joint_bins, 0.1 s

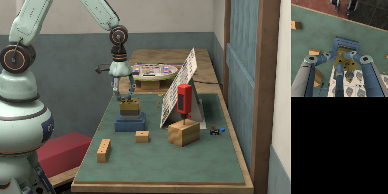R joints -4 16 123 -1 36 -69, 391 27 160, 0 0 -100, 28 96 0, 31, tips 0 -24 147, 19 11 146, -20 12 147. Torso joints 306. Base. Camera 614 -1718 693, -7 95 -29, 100 6 -2

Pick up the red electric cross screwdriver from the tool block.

132 129 117 129 138 116 132 128 128 128 128 128 128 128 128 128 128 128 128 128
